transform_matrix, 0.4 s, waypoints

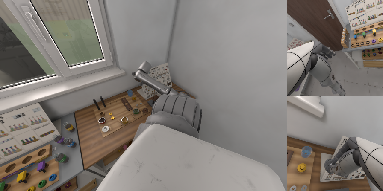R 398 -723 243, 0 0 -100, 55 -84 0, 1, tips 16 37 134, 18 60 136, 7 49 68, -11 46 61. L 451 510 372, 0 0 -100, -100 0 0, 104, tips 9 10 133, 25 -112 135, 6 -113 135, -11 -113 131. Base. Head -66 44. Camera 86 -76 774, 29 -66 -70, -91 -40 0
right matrix: 0.836 0.549 0.002 0.398 0.549 -0.836 -0.002 -0.723 0.001 0.003 -1.000 0.243; gripper: 0.001; thumb: 0.016 0.037 0.134; index: 0.018 0.060 0.136; middle: 0.007 0.049 0.068; ring: -0.011 0.046 0.061
left matrix: -0.001 -1.000 0.001 0.451 -1.000 0.001 0.002 0.510 -0.002 -0.001 -1.000 0.372; gripper: 0.104; thumb: 0.009 0.010 0.133; index: 0.025 -0.112 0.135; middle: 0.006 -0.113 0.135; ring: -0.011 -0.113 0.131
base: 0.000 0.000 0.000
head: -1.155 0.769

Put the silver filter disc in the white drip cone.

right matrix: 0.775 0.632 -0.004 0.275 0.632 -0.775 0.001 -0.762 -0.002 -0.003 -1.000 0.318; gripper: 0.000; thumb: 0.017 0.049 0.131; index: 0.019 0.049 0.131; middle: 0.007 0.049 0.067
